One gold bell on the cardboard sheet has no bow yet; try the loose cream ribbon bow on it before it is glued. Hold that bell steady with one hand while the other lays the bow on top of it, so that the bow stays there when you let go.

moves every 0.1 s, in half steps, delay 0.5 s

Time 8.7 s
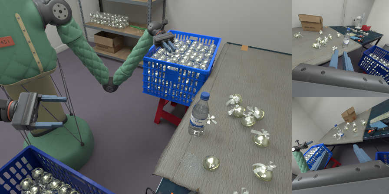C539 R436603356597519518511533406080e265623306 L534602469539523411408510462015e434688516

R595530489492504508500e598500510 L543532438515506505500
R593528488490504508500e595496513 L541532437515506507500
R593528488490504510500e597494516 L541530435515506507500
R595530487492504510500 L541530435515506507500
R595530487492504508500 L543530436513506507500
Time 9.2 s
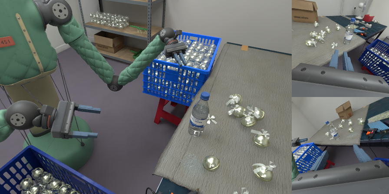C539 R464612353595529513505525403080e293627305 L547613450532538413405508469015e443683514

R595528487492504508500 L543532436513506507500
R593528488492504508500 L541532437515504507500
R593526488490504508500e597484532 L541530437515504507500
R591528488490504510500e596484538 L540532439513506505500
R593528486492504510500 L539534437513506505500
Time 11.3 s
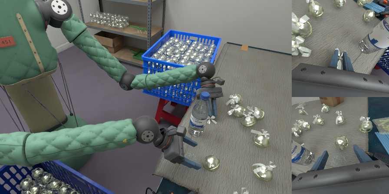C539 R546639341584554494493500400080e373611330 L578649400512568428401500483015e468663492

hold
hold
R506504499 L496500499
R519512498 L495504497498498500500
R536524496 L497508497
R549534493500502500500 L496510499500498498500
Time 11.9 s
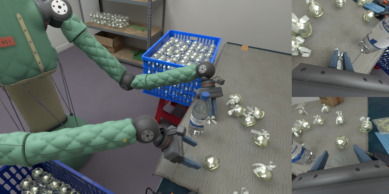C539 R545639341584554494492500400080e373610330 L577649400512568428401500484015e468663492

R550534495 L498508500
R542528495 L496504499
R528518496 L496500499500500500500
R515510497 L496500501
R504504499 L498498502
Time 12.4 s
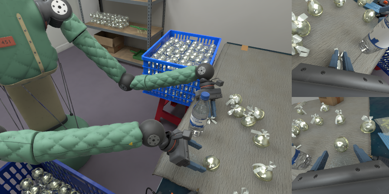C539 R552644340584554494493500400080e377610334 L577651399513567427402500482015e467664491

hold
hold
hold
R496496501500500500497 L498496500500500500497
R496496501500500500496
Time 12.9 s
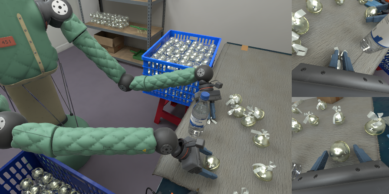C539 R561650339584555493492500400080e388609344 L577653399513568428402500482015e465665492

R496496501500500500497
L498494502500500500497
R495496503500500500497
L498496500500500500497
R496494501500500500497
R496494501 L498496500500500500503
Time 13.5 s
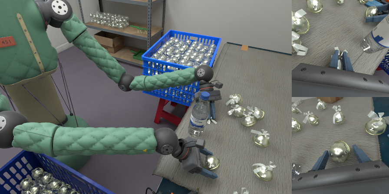C539 R561650339584555493492500400076e388609345 L577653399513568428402500482012e466665492

R496496501500500500497
hold
R495496503500500500497
hold
R496496501500500500497
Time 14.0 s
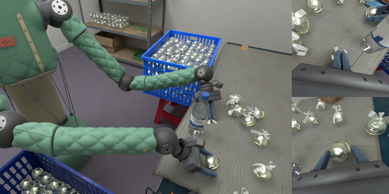C539 R561650339583555493492500400068e388609345 L577653399513568428402500482004e466665492

hold
R496496501500500500497
hold
hold
hold
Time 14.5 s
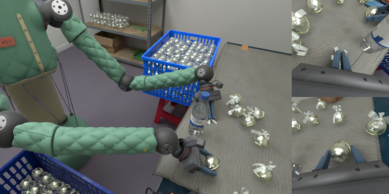C539 R562650339583555493492500400062e388609345 L577653399513568428402500482006e466665491

R496490501 L498486502
R496484501 L498472500500502498500
R495476503 L498452500500504498500
R493468503 L498436500500504500500
R495458503500500498500 L500416498500506500500
R496448501 L500400498500508500500
R496438501 L500396498500508500500
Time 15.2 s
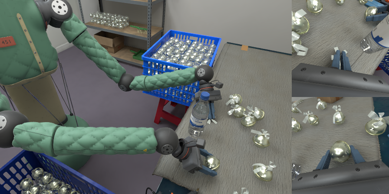C539 R562650339583555493492500400058e388609345 L577652399513568428402500482006e466665491

R496430501 L501396496500510500500
R496428501 L499394487500510500500
R496428501 L493398476500512500500e543436471
R496434501 L487406458500514500500
R496438501 L482416443500516500500
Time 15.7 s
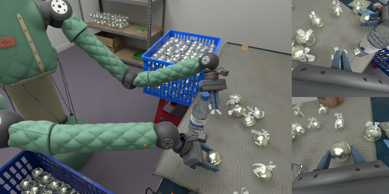C539 R561642339584554493492500400058e388605342 L577634399510568427401500487006e473657489

R496448501 L474434424498516500500
R496458501 L469452411498518500500
R496472501 L468474407500516500500
R498478502 L465484402500516498500
L463494401500516498500
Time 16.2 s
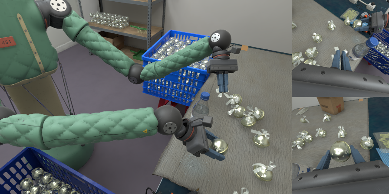C539 R561624339584554493492500400058e387597339 L577607393502568427400500498006e484641481

L464496404500516500500
L464496404500516500500
L464496406498514500500
L467496417498512500500
L473498428500512500500
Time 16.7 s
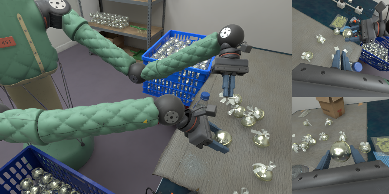C539 R561615339584554493492500400058e388593338 L569597370490568427401500514006e485630465

L480494450500508500500
L486496472500504498500
L492496488
hold
hold
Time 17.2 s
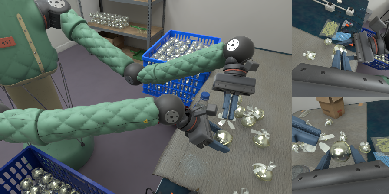C539 R561615339584554493492500400058e388592338 L560598344480568429404500528006e483621449

hold
L498498500500500502500
L498502500
L498506500
L498508500
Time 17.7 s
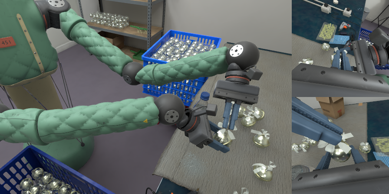C539 R561615339584554493492500400058e388592338 L558598336477568430405501532006e482617445

L496506501
L496506501
L496506499
L498504500
L498502502
L498502502
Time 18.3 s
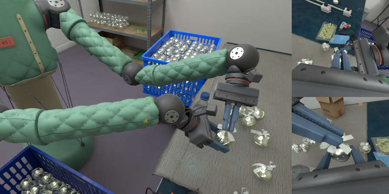C539 R561615339584554493492500400058e388592338 L558600336477568430405500532006e481618445

hold
hold
hold
L496496499500500500505
hold
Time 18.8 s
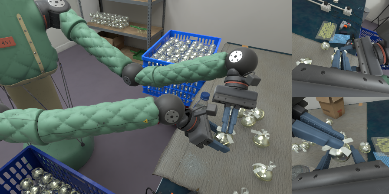C539 R561615339584554493492500400058e388592338 L558602336477568430405500532006e481619445

hold
L496494501
hold
hold
hold
hold
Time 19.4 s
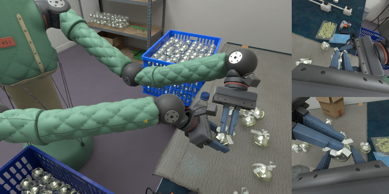C539 R561615339584554493492500400058e388592338 L558603336476568430405500532011e481619445

L498494502
L498490502
L496480499
L496468499
L496464501
L496468501
L496478501
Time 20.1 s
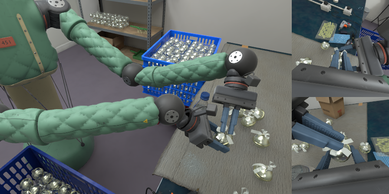C539 R561615339584554493492500400058e388592338 L558602336476568430405500532011e481619445

hold
L498494500
hold
hold
R496500501 L497492505500500500534
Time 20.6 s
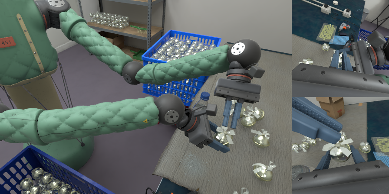C539 R561615339584554493492500400058e388592338 L558595336476568430405500532011e482616444

R496504501 L499484512
R495514503 L505474524
R495522503 L507464532
R496530501 L509456541e521474517
R496536499 L512450546
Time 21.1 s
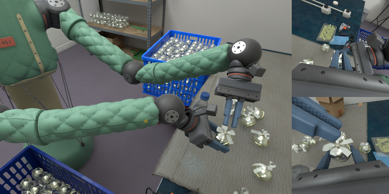C539 R561615339584554493492500400058e388592338 L558595336476568430405500532011e482615444

R496548501 L512452546
R495554503 L507462534
R496560501 L505474524
R496562499 L501482515
R496558501 L498488508
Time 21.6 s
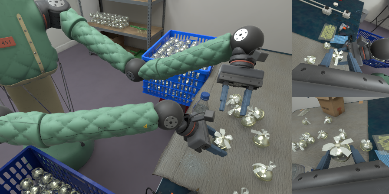C539 R561621339584554493492500400058e388595338 L561587345477568430405500531045e485614447

R496548501
R495540503
R495532503
R495522503
R496516501
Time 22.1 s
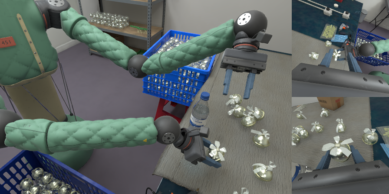C539 R561638339584554493492500400058e388603341 L563580352476568430405500532045e488610451

R496510501
R495506503
hold
hold
hold
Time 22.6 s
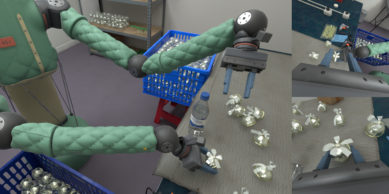C539 R562648339584554493492500400058e388609344 L564580352476568430405499532045e488610451

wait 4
R493494503500500500522
hold
R496496501
hold
hold
hold
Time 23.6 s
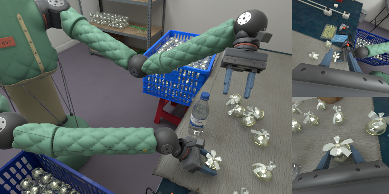C539 R562650339584554493492500400058e388609345 L563580352476568430405499532045e488610451

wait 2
R491494502
R485490503
R475482503
R462474504
R448464503
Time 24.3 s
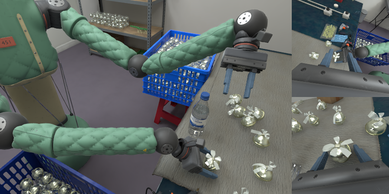C539 R562650339584554493492500400080e388609345 L564580352476568430405499532045e488610451

R435456506
R433452505
R439458507
R454468506
R467478503
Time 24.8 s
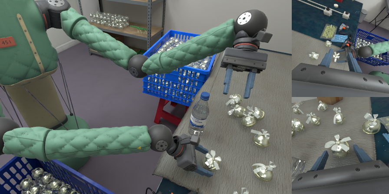C539 R556647340584554493492500400080e383610340 L563580352476568430405499532045e488610451

R481486502
R491492502 L498496502
hold
hold
hold
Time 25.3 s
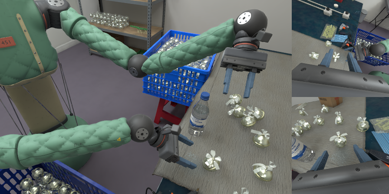C539 R541637341584554493492500400080e369611327 L563580352476568430405499532045e488610451

L496496499
hold
R498498502
hold
hold
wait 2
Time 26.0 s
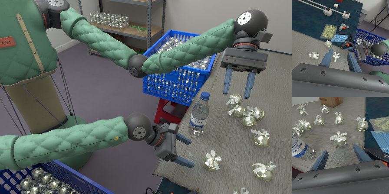C539 R539636341584554493492500400080e368611325 L564580352476568430405499532045e488610451

hold
hold
hold
hold
hold
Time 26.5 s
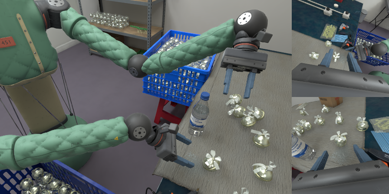C539 R539636341584554493492500400080e368611326 L564580352476568430405499532045e488610451

hold
hold
hold
hold
hold
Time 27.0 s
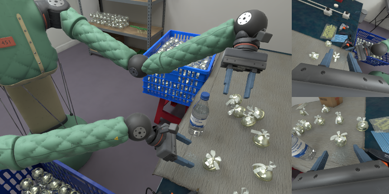C539 R539636341584554493492500400080e368611326 L564580352476568430405499532045e488610451

done
